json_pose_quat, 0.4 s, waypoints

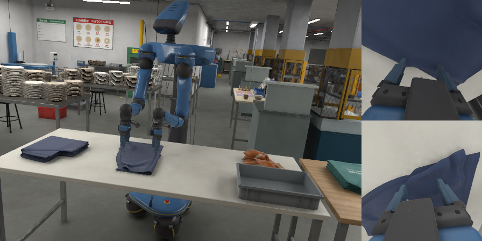R 493 130 50, 0 -1 -100, -79 -61 1, 80. L 368 297 46, 7 4 -100, -46 -88 -7, 80. Base. Camera 1501 1622 687, -69 -68 -25, -71 70 8
{"right": {"position": [0.493, 0.130, 0.050], "rotation": [0.003, 0.897, -0.442, 0.001], "gripper": 0.080}, "left": {"position": [0.368, 0.297, 0.046], "rotation": [0.027, -0.970, 0.239, -0.029], "gripper": 0.080}, "base": [0.000, 0.000, 0.000]}

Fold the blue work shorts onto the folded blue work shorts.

{"right": {"position": [0.520, 0.181, 0.041], "rotation": [0.002, 0.897, -0.442, 0.001]}, "left": {"position": [0.400, 0.332, 0.040], "rotation": [-0.001, -0.898, 0.440, 0.001]}}
